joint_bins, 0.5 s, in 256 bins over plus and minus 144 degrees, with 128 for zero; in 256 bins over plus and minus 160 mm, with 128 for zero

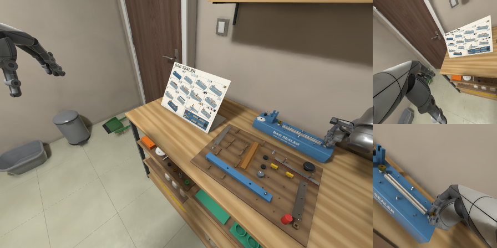R joints 43 92 -63 104 49 -52 79, 614 -600 88, 2 0 -100, 83 -55 2, 8, tips 17 39 134, 26 63 135, 7 63 135, -11 46 61. L joints 51 112 -16 131 102 -76 48, 472 399 414, 0 0 -100, -100 0 0, 104, tips 9 10 133, 25 -112 135, 6 -113 135, -11 -113 131. Torso joints 661. Base. Camera 138 4 569, 76 5 -65, 6 -100 0

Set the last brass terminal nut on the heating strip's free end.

134 116 130 121 131 93 160 0 128 128 128 128 128 128 128 128 128 128 128 128 128 129 127 129 128 129 128 255 128 128 128 128 128 128 128 128 128 128 128 128 132 128 128 128
